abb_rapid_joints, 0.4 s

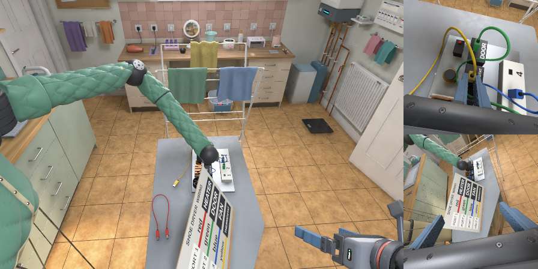R joints 64 37 -40 78 -71 98 -38, 889 -226 1358, -17 75 -64, 95 -4 -31, 110. L joints 82 45 -123 88 -127 80 140, 793 481 910, 10 64 -76, 99 -17 -1, 12. Torso joints 911. Base. Camera 582 -429 1837, 15 76 -63, 98 -19 1
T_ROB_R: MoveAbsJ [64.4,36.6,-39.6,78.4,-71.0,98.1,-38.5], vmax, fine, tool0;
T_ROB_R: g_MoveTo 110.0;
T_ROB_L: MoveAbsJ [82.5,45.2,-123.0,88.1,-127.1,80.4,140.4], vmax, fine, tool0;
T_ROB_L: g_MoveTo 11.8;
Set_torso [911.1];
Set_base [0.0,0.0,0.0];

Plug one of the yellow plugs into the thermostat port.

T_ROB_R: MoveAbsJ [64.4,36.7,-39.6,78.6,-70.9,98.1,-38.4], vmax, fine, tool0;
T_ROB_L: MoveAbsJ [82.5,45.5,-122.8,88.3,-126.9,80.1,140.3], vmax, fine, tool0;
T_ROB_L: g_MoveTo 25.8;
